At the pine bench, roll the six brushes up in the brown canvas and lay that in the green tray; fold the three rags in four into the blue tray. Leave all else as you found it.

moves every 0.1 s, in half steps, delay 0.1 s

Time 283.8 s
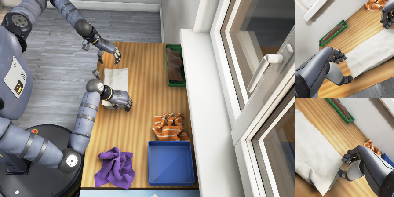C553 R479766436501600501595499530027t515525624i521567625m504567625r488567622l472570610e437735351 L461751494500600497400500498056t515488624i521418625m504418625r487417622l473415609e383694555

R510502501500490500500t500504500i500495500m500495500r500494500l500494500
R510502501500490500500t500504500i500495500m500495500r500494500l501494500
R508502501500490498500t500505500i500495500m500495500r500494500l501494500
R508502501500490498500i500495500m500495500r500494500l500494500
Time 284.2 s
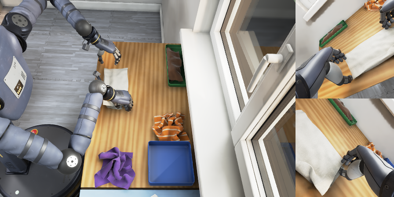C553 R481766436501600501593499537017t516529624i521561626m504561626r488559622l472563610e438734350 L461751494500600497400500498056t515488624i521418625m504418625r487417622l473415609e383694555

R508502501500490500500t499505500i500494500m500494500r500494500l500494500
R510504501500490500500t499505500i500494500m500494500r500494500l500494500
R510504499500490500500t500505500i500494500m500494500r500494499l500494499
R508504499500490500500t500506500i500494500m500494500r500494499l500494499
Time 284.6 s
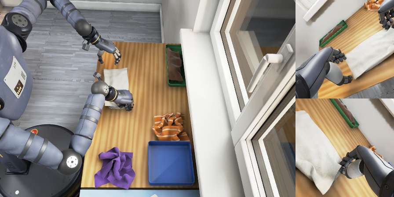C553 R483766437501600501590498544005t515534625i521554626m504554626r488552622l472555610e438733349 L461751494500600497400500498056t515488624i521418625m504418625r487417622l473415609e383694555

R508504501500490500500t500506500i500494499m500494500l500495500
R506504501500492500500t500507499i500494498m500495499r500498500
R504506500t500510497i499494498
R502506498500498500500t502526490i498486494m501493496
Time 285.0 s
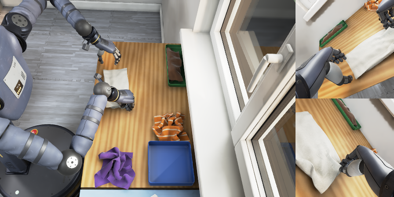C553 R484766437501600501587499550000t515535626i522550625m504548626r487547621l472550610e439732348 L461751494500600497400500498056t515488624i521418625m504418625r487417622l473415609e382694555

Rt504538481i497479490m501490494
Rt505541478i496477488m501490494
R500504500
hold
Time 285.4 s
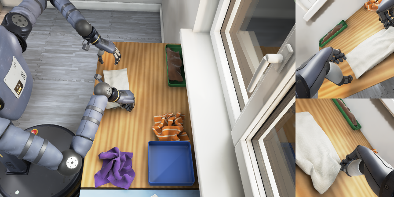C553 R484766437501600501587499550000t514540624i522548625m504547625r487547621l472549610e439732348 L461751494500600497400500498056t515488624i521418625m504418625r487417622l473415609e383694555

Rm501488494
hold
Rt507529483
Rt506529482 L500500502
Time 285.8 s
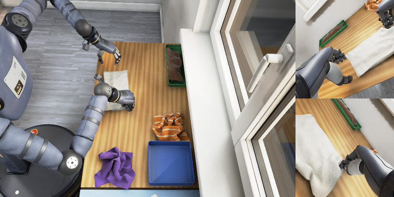C553 R485767437501600501587499550000t514549622i521543623m505549626r487547621l472549610e439732348 L461751494500600497400500498056t515488624i521418625m504418625r487417622l473415609e383694555

R498500500t506529483i497484491m500487493 L501500506500502500500
R498496500t506524486i498488493m500489494r500501500l500501500 L499498512500506500500
R500494500500500498500t504512496i499496498m500495497r500503500l500502500 L498496518500508500500
R500494498t503491502i501511502m500507500r500511501l499509500 L498494520500510500500
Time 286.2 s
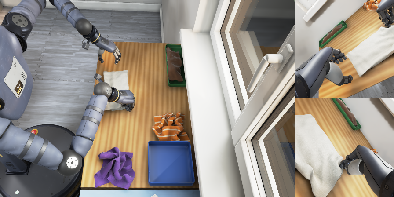C553 R484766437501600501587499550000t512549621i521543623m502548626r487547621l472550610e439732348 L461751496500600497400500501056t515488624i521418625m504418625r487417622l473415609e381693556

R498496496t503489503m502505500r500505500l500506500 L498492522500510500500
R498496496t503484503i500511501m500510501r500510500l500509500 L497492525500510500500
R498498496t502487504i500509502m500503500r500502500l501502500 L497494525500510500500
R498494496t503481504i501515503m500509500r500509500l500508500 L499494524500512500500
